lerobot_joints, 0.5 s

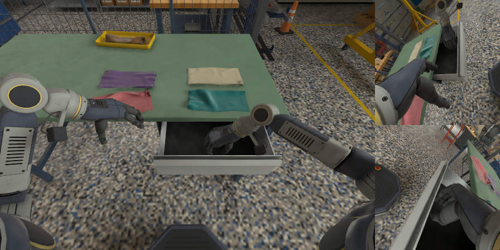R joints 54 65 -96 93 96 -63 -58, 422 -115 794, -1 2 -100, 0 100 2, 30, tips 15 24 124, 21 70 126, 4 70 126, -12 70 122, -28 73 109. L joints 62 52 -52 115 81 -99 -23, 399 195 963, 2 -5 -100, -50 86 -6, 96, tips 15 12 123, 21 -104 125, 4 -107 126, -13 -107 122, -28 -103 103. Torso joints 520. Base. Head 0 52. Camera 108 0 1374, 61 0 -79, 0 -100 0
{"right_j1.pos": 54.3, "right_j2.pos": 64.5, "right_j3.pos": -96.1, "right_j4.pos": 93.0, "right_j5.pos": 95.9, "right_j6.pos": -62.9, "right_j7.pos": -57.9, "right_grip.pos": 32, "right_thumb_x.pos": 15.3, "right_thumb_y.pos": 24.4, "right_thumb_z.pos": 124.4, "right_index_x.pos": 21.1, "right_index_y.pos": 69.7, "right_index_z.pos": 125.5, "right_middle_x.pos": 4.2, "right_middle_y.pos": 69.7, "right_middle_z.pos": 125.6, "right_ring_x.pos": -12.5, "right_ring_y.pos": 70.5, "right_ring_z.pos": 121.5, "right_little_x.pos": -27.7, "right_little_y.pos": 72.8, "right_little_z.pos": 109.0, "left_j1.pos": 62.3, "left_j2.pos": 51.8, "left_j3.pos": -51.6, "left_j4.pos": 115.3, "left_j5.pos": 81.4, "left_j6.pos": -98.9, "left_j7.pos": -22.9, "left_grip.pos": 100, "left_thumb_x.pos": 14.8, "left_thumb_y.pos": 11.9, "left_thumb_z.pos": 122.8, "left_index_x.pos": 21.2, "left_index_y.pos": -104.0, "left_index_z.pos": 124.8, "left_middle_x.pos": 3.8, "left_middle_y.pos": -106.6, "left_middle_z.pos": 125.6, "left_ring_x.pos": -12.7, "left_ring_y.pos": -107.0, "left_ring_z.pos": 122.0, "left_little_x.pos": -27.9, "left_little_y.pos": -102.9, "left_little_z.pos": 103.0, "t1.pos": 520.4, "forward.pos": 0.0, "left.pos": 0.0, "turn_left.pos": 0.0, "pan.pos": -0.1, "tilt.pos": 52.1}

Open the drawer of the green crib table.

{"right_j1.pos": 56.7, "right_j2.pos": 64.0, "right_j3.pos": -97.5, "right_j4.pos": 96.4, "right_j5.pos": 94.4, "right_j6.pos": -62.4, "right_j7.pos": -56.4, "right_grip.pos": 32, "right_thumb_x.pos": 15.4, "right_thumb_y.pos": 24.1, "right_thumb_z.pos": 124.5, "right_index_x.pos": 21.0, "right_index_y.pos": 70.0, "right_index_z.pos": 125.8, "right_middle_x.pos": 4.3, "right_middle_y.pos": 69.9, "right_middle_z.pos": 125.7, "right_ring_x.pos": -12.5, "right_ring_y.pos": 70.4, "right_ring_z.pos": 121.6, "right_little_x.pos": -27.6, "right_little_y.pos": 72.8, "right_little_z.pos": 109.0, "left_j1.pos": 62.3, "left_j2.pos": 51.8, "left_j3.pos": -51.6, "left_j4.pos": 115.5, "left_j5.pos": 81.4, "left_j6.pos": -98.9, "left_j7.pos": -22.8, "left_grip.pos": 100, "left_thumb_x.pos": 15.1, "left_thumb_y.pos": 11.8, "left_thumb_z.pos": 123.0, "left_index_x.pos": 21.6, "left_index_y.pos": -105.9, "left_index_z.pos": 124.3, "left_middle_x.pos": 3.8, "left_middle_y.pos": -106.8, "left_middle_z.pos": 125.6, "left_ring_x.pos": -12.7, "left_ring_y.pos": -106.8, "left_ring_z.pos": 122.0, "left_little_x.pos": -28.3, "left_little_y.pos": -104.2, "left_little_z.pos": 102.2, "t1.pos": 520.4, "forward.pos": 0.1, "left.pos": 0.0, "turn_left.pos": 0.0, "pan.pos": -0.1, "tilt.pos": 52.1}
